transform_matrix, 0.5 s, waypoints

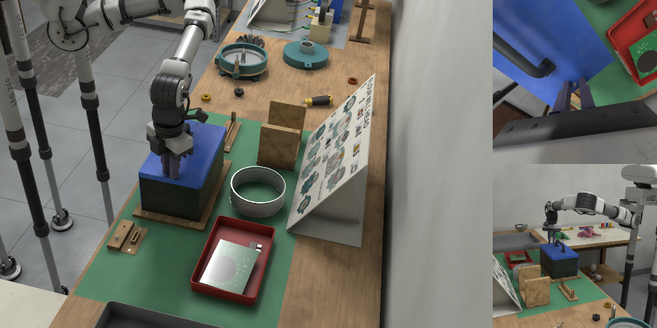R 665 -184 155, 0 0 -100, 96 -29 0, 17. Base. Camera 1191 -964 967, -30 71 -64, 90 44 7
matrix: 0.291 0.957 0.002 0.665 0.957 -0.291 -0.001 -0.184 -0.001 0.002 -1.000 0.155; gripper: 0.017
base: 0.000 0.000 0.000

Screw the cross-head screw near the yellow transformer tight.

matrix: 0.491 0.871 0.000 0.665 0.871 -0.491 -0.001 -0.184 0.000 0.000 -1.000 0.155; gripper: 0.000
